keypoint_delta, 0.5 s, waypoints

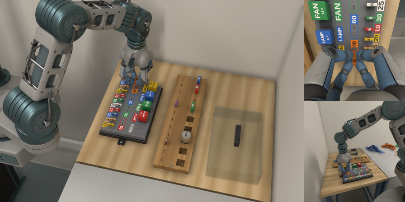R -47 966 951, -2 100 1, -52 -2 86, 10, tips 0 -14 155, 15 0 156, 0 14 156, -14 0 156. Base. Camera 1833, 1 75 66, 100 -1 0

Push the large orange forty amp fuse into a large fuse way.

R500514501495500508505500491t500530478i455500459m500454457r545500459 B500500500
